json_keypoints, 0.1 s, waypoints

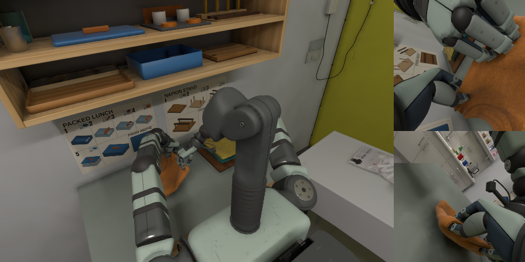R 538 -80 102, 1 23 -97, 9 97 24, 2, tips 13 27 105, 19 43 106, 4 42 106, -11 40 103. L 659 -78 101, 29 11 -95, -18 98 6, 2, tips 13 -27 105, 23 -41 105, 1 -41 107, -11 -38 103. Base. Camera -153 229 800, 72 -41 -55, -53 -85 -6
{"right": {"points": [536.7, -107.9, 218.9, 537.4, -90.5, 99.6, 539.4, -69.0, 104.8], "thumb": [12.8, 27.5, 105.1], "index": [19.0, 42.5, 105.7], "middle": [4.4, 42.2, 106.4], "ring": [-11.3, 39.6, 102.6]}, "left": {"points": [624.9, -90.7, 215.4, 657.5, -67.0, 101.9, 661.3, -88.2, 100.6], "thumb": [12.6, -27.0, 105.2], "index": [22.8, -41.3, 105.2], "middle": [1.4, -41.0, 106.5], "ring": [-10.7, -38.3, 102.5]}, "base": [0.0, 0.0, 0.000]}

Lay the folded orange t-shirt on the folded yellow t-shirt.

{"right": {"points": [537.1, -108.4, 218.6, 537.8, -90.6, 99.6, 539.6, -71.2, 104.2], "thumb": [14.8, 50.0, 96.6], "index": [16.7, 30.1, 99.7], "middle": [4.0, 33.9, 101.8], "ring": [-10.9, 38.1, 101.9]}, "left": {"points": [624.9, -90.1, 215.2, 657.8, -68.1, 101.5, 661.3, -87.7, 100.5], "thumb": [15.0, -52.8, 95.2], "index": [16.7, -30.2, 99.8], "middle": [4.0, -32.4, 101.8], "ring": [-10.5, -38.3, 102.0]}, "base": [1.0, -15.2, 0.000]}
